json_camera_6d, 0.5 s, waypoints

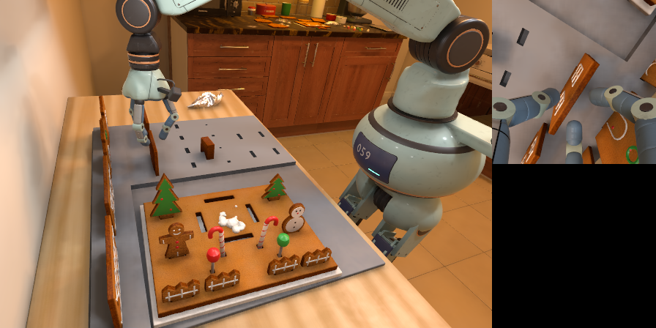R -216 -66 692, -7 87 49, -92 13 -36, 36, tips 0 -25 147, 23 13 147, -23 13 147. Base. Camera 447, 10 -83 -55
{"arm": {"position": [-0.216, -0.066, 0.692], "rotation": [0.377, 0.476, -0.794, -0.923, 0.127, -0.362], "gripper": 0.036, "thumb": [0.000, -0.025, 0.147], "index": [0.023, 0.013, 0.147], "middle": [-0.023, 0.013, 0.147]}, "base": [0.000, 0.000, 0.000]}

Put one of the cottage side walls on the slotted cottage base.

{"arm": {"position": [-0.218, -0.052, 0.702], "rotation": [0.377, 0.477, -0.794, -0.923, 0.125, -0.363], "gripper": 0.010, "thumb": [0.000, -0.011, 0.146], "index": [0.010, 0.006, 0.145], "middle": [-0.010, 0.006, 0.145]}, "base": [0.000, 0.000, 0.000]}
